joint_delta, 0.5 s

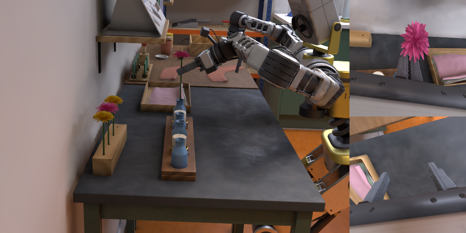R joints 133 79 -109 123 -77 98 -52, 352 -325 912, 17 2 -98, -98 -11 -17, 80. L joints 123 52 -101 127 -123 69 77, 498 150 1001, 86 -11 -50, -13 -99 0, 2. Torso joints 236. Base. Camera 346 1585 1352, 11 -94 -33, -99 -13 3

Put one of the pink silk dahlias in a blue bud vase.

R499501499501499499500500 L477504473520449490534502 T501
